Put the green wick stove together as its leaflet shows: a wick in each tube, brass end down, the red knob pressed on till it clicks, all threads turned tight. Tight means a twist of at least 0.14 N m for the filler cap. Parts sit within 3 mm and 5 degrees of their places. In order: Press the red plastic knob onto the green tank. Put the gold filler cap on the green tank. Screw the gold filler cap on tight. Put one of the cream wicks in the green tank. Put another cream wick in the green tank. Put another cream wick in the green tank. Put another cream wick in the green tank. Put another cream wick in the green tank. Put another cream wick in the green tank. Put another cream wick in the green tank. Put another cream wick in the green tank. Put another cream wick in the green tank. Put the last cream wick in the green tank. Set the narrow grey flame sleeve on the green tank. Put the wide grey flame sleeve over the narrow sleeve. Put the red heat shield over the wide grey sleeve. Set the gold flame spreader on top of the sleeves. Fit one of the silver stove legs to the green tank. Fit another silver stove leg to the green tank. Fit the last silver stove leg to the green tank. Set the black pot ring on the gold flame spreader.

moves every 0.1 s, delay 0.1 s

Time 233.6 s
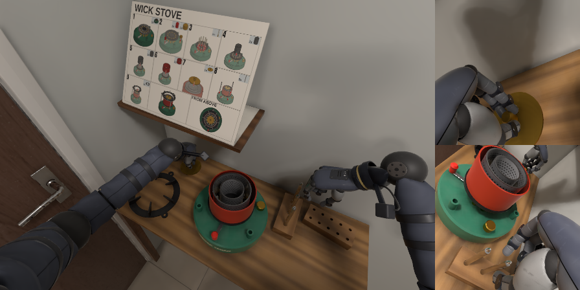C546 R568631324500600500412500548012t515527624i515566625m506544574r490540566l479539560e601616246 L471656376500600501479501402008t515464624i522443625m504440625r488448621l473445610e413611290

L495464455
L499465454
L504465454
L513468455
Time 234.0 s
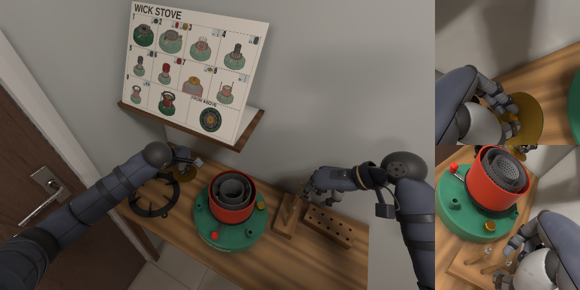C546 R568631324500600500412500548012t515527624i515566625m506544574r490540566l479539560e601616246 L470641357500600501479501402008t515464624i521443625m504440625r488448621l473445610e403610283

L522471457
L534476464e519507509
L545481471
L553487481
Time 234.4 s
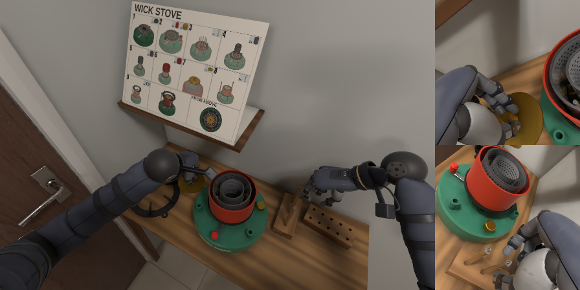C546 R568631324500600500412500548012t515527624i515566625m506544574r490540566l479539560e601616246 L486630340500600501479501402008t515464624i521443625m504440625r488448621l473445610e410613285

L557493489
L554498496
L547502500
L533503502t503483494
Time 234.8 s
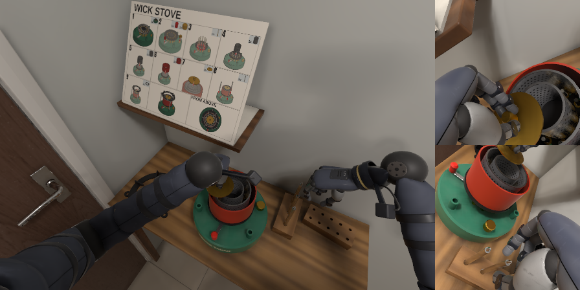C546 R568631324500600500412500548012t515527624i515566625m507544574r490540566l479539560e601616246 L505629338500600500479500402008t515464624i521443625m504440625r488448621l473445610e431617291

L518504502
L506502501
L501501500t502488496i499509496m500506497
hold
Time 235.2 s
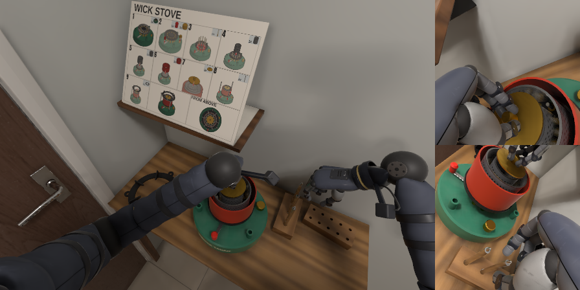C546 R568631324500600500412500548012t515527624i515566625m506544574r490540566l479539560e601616246 L510631339500600500479500402008t515465624i521443625m504440625r488448621l473445610e436617292

Li499509497
hold
L500502499501500501500
L501505499503500502500
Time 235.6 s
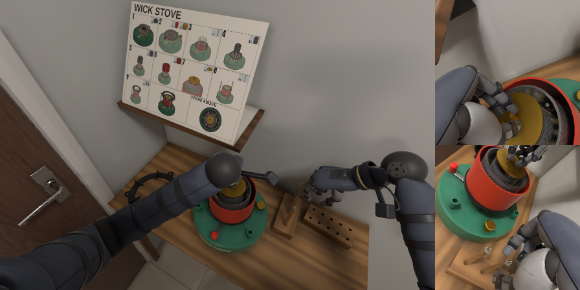C546 R568631324500600500412500548012t515527624i515566625m507544574r490540566l479539560e601616246 L510631339500600501479501402008t516465624i521443626m503441625r488448621l473445610e435617292

L501507499
L500507499e497500500
L500506499
hold
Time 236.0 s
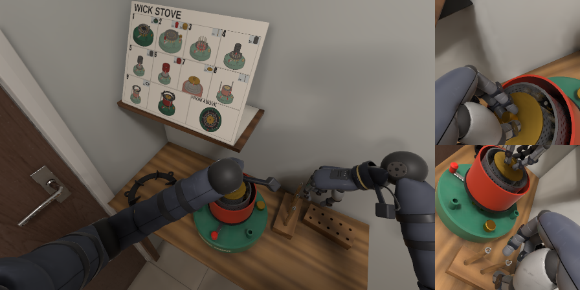C546 R568631324500600500412500548012t515527624i515566625m506544574r490540566l479539560e601616246 L511634339498600503479503402008t516465624i521443626m503441625r488448621l473445610e434617292

Lt500488496i499510496m501505498
hold
Lt500489497i499509497
Lt500495499i500504499m500502499
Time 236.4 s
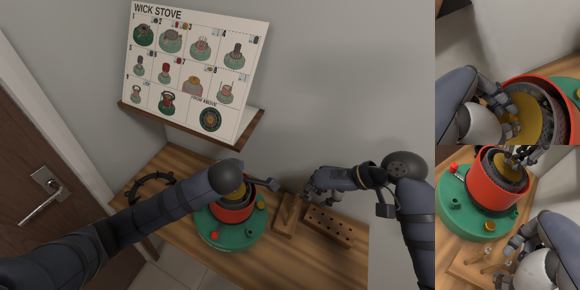C546 R568631324500600500412500548012t515527624i515566625m506544574r490540566l479539560e601616246 L511634339499600503479503402009t515466624i521443626m503440625r488448621l473445610e435617292

Lt501500500i500499500m499500500
Lt500501500i500498500m500498500r500498500l500498500
Lt500503500i500497500m500497500r500496500l500496500
Lt500504500i500496500m500496500r500495500l500495500
Lt500510500i500488500m500491500r500488500l499487500
Lt500513500i500488500r500484500l500486500
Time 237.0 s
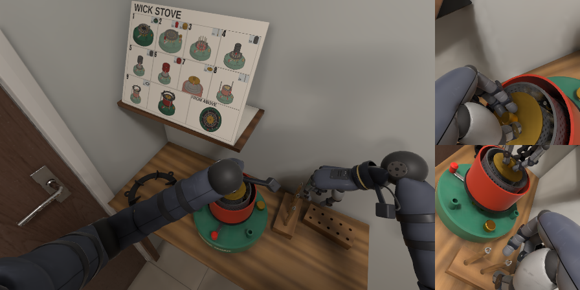C546 R568631324500600500412500548012t515527624i515566625m506544574r490540566l479539560e601616246 L511634339499600503479502402020t516470624i521437626m503434625r488441621l472438610e435617292

Lt500512500i500492500m501494500l500489500
Lt500504500l500494500
Lt500499500
R500500500500502500500 L500496500
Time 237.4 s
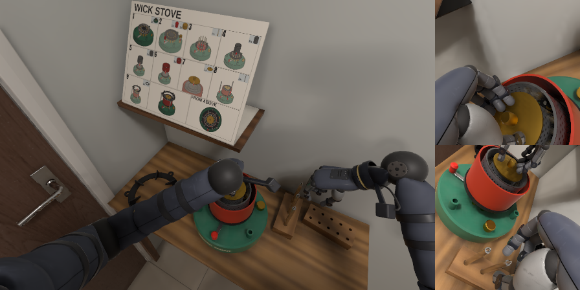C546 R568631324500600500412500548012t515527624i515566625m506544574r490540566l479539560e601616246 L511634339498600503479502402036t516480624i521429626m504429625r488428621l472426610e434617292

R499500500500504501500 L500492500
R498501501499508503500 L494492502500498500500
R498502501499512504500 L485496503500495500500t499499500
R497504502498516505500 L472501504500490500500
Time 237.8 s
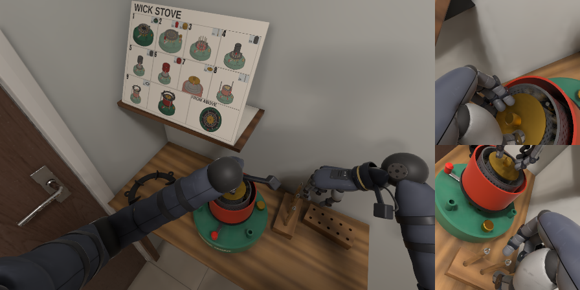C546 R568631325497600499417498555012t515527624i515566625m507544574r490540566l479539560e599617244 L509631339498600503481502402035t516478624i521429626m504429625r488428621l472426610e433617292

R497504502498517506500 L460505505500486500500
R497505501498518507500e486511488 L452509504500484499500
R497505501499518506500 L449511502500482499500
R497505502499518506500 L450514500500481500500e470501481
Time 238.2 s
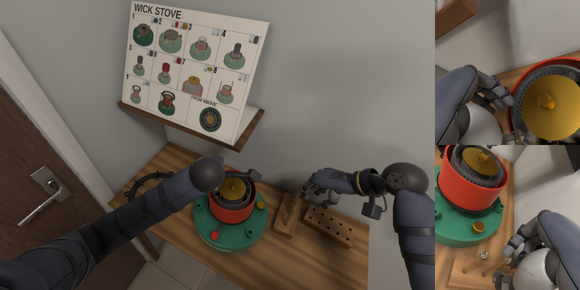C546 R566633325487599498434493575012t515527624i515566625m506544574r490540566l479539560e594621239 L492634341499600503502503400034t515478624i521429626m504429625r488428621l472426610e422618285

R497505502498518506500 L451517499500481500500
R497506501498518506500 L453520500499482500500
R497506501498518506500 L455521501499482500500
R497506501498518506500 L456523505500481500500
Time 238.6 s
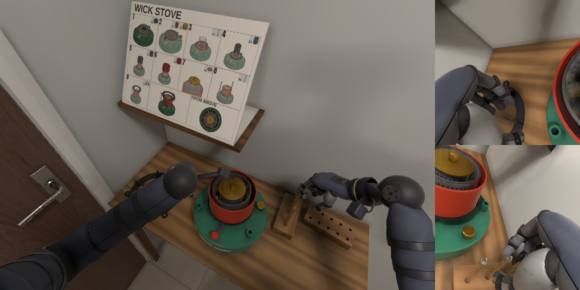C546 R565636326477597500460490591012t515527624i515566625m507544574r490540566l479539560e588625234 L469643341499600501532501405034t515478624i521429626m504429625r488428621l472426610e411619276

R497506501498518506500 L458524508500481500500
R498506501498518506500 L461525513500482500500e490499491
R498505501498517506500 L463524517500482500500e494499496
R497506502498517506500 L465524520500481500500
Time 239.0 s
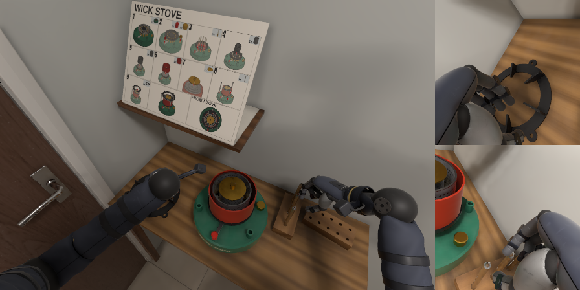C546 R564638327470595504483491598012t515527624i515566625m507544574r490540566l479539560e580629230 L454652345500600501554501416034t515478624i521429626m504429625r488428621l472426610e407619271

R497506502498518506500 L468523523500481500500
R497506501498518506500e481505490 L471523526500482500500
R497506500499518506500e493502488 L472522528500482500500
R497506500498518506500e499500487 L476522527500482500500
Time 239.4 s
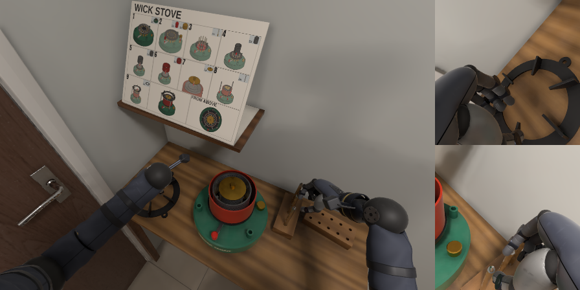C546 R562640328463592510510493599012t515527624i515566625m506544574r490540566l479539560e574631225 L440662355500600500575500434034t515478624i521429626m504429625r488428621l472426610e411620274

R498506501498518506500e496500490 L480522524500484500500
R498506501498517505500e495501492 L487518517500488500500
R497506500498516505500e496501493 L493514509500492500500
R498504500499512504500e498500494 L497508504501496500500
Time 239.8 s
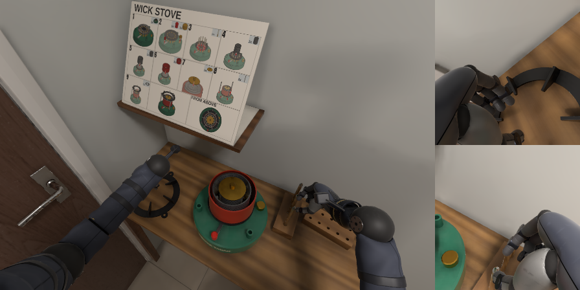C546 R561643328459589518536498593012t515527624i515566625m507544574r490540566l479539560e572631222 L432671364500600499587499451034t515478624i521429626m504429625r488428621l472426610e417619280

R499503500500508503500e500500496
hold
hold
R500500500500501500500
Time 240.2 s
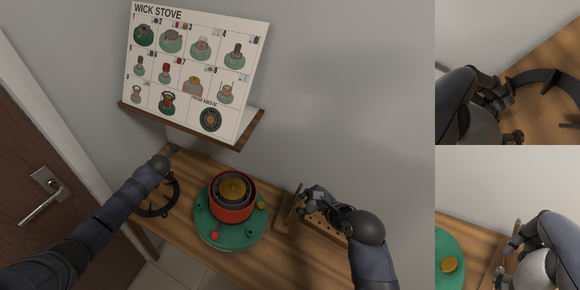C546 R560644328457588522545500589012t515527624i515566625m507544574r490540566l479539560e572631221 L432672365500600500588500453034t515478624i521429626m504429625r488428621l472426610e417620280

hold
hold
hold
Lt500502501i500497501m500502499
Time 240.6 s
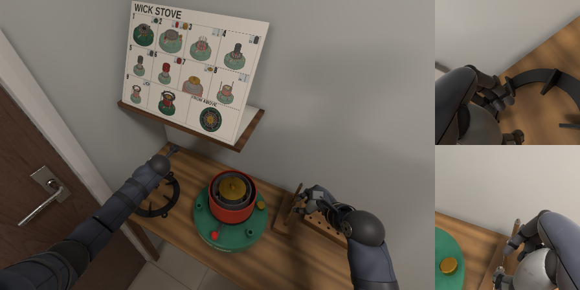C546 R560644328458588522546500589012t515527624i515566625m507544574r490540566l479539560e572631220 L432672365500600500588500453034t515478624i521429626m504429625r488428621l472426610e417620280

Lt500511502i499487502m500513492r500508497l501503499
Lt500522501i496476500m501524475r501525482l504519493
Lt501529498i495472497m502522462r502532461l507533475
Lt501524497i496479496m502514465r502520454l506530458
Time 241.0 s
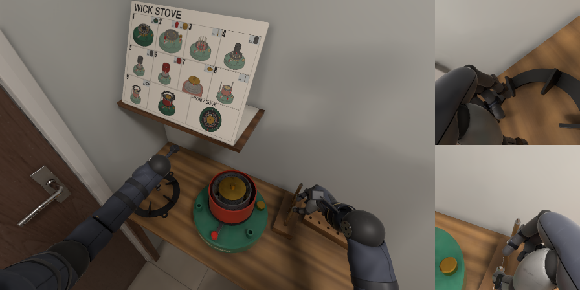C546 R560644328457588522546500589012t515527624i515566625m507544574r490540566l479539560e572631220 L432672364500600500588500453061t515503625i517400625m505454592r489459591l478455592e417620280

Lt500514497m501505479r501506467l503514463
Li499497499l500501477
Lm500500495r500500495l500499493
Lm500499496
